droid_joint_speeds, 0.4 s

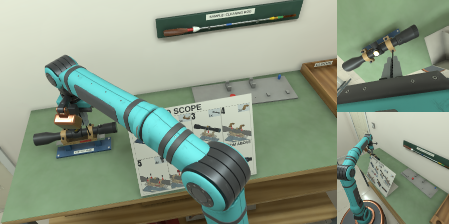R joints -41 9 83 0 89 -124, 577 451 1029, 0 0 -100, -25 -97 0, 4. Base. Camera -147 204 1757, 70 -6 -72, -15 -99 -7

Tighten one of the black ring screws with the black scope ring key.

[0.00, 0.00, 0.00, 0.01, 0.01, 2.05, 0.96, 0.000, 0.000, 0.000]
